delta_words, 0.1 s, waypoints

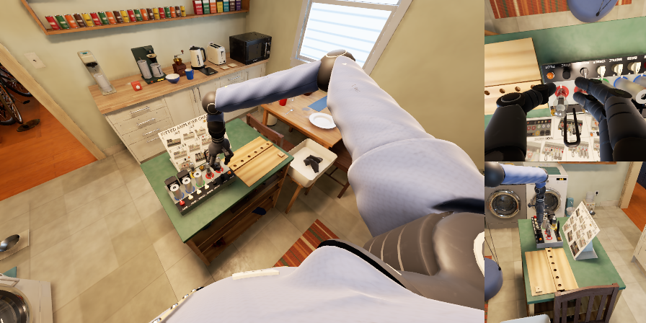R -108 684 572, 0 100 -1, -86 0 -51, 32, tips 0 -28 177, 15 26 178, -15 26 178. Base. Head -17 49. Camera 1723, 1 76 65, 100 -1 0

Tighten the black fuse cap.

R up 67 tipaway 0 open 1t500500500i500500500m500500500 B500500500 E501500
